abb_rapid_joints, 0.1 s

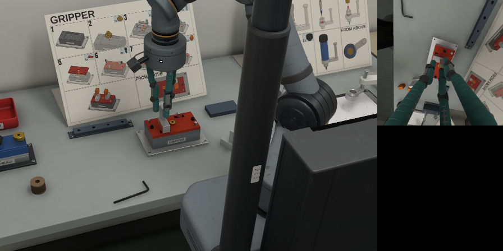R joints 38 -72 26 102 -16 62 47, 484 103 115, 0 0 -100, 50 86 0, 24. Torso joints 704. Base. Camera -575 488 951, 72 -31 -62, -36 -93 5
MoveAbsJ [38.5,-72.0,25.8,101.8,-16.4,61.6,47.1], vmax, fine, tool0;
g_MoveTo 23.6;
Set_torso [703.7];
Set_base [0.0,0.0,0.0];

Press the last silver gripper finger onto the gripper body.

MoveAbsJ [38.4,-71.0,21.7,101.7,-18.0,66.7,39.0], vmax, fine, tool0;
g_MoveTo 33.6;
